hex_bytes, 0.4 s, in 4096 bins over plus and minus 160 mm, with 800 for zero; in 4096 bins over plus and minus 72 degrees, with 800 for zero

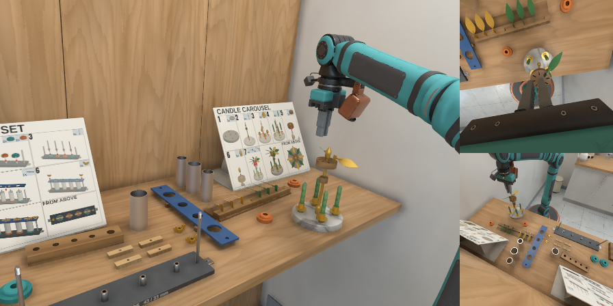R 286 243 977, 0 100 0, 73 0 68, 10. Camera 517, 3 32 95, 100 -8 0

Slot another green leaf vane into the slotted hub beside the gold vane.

C0F7989E67FD8047F3DDB
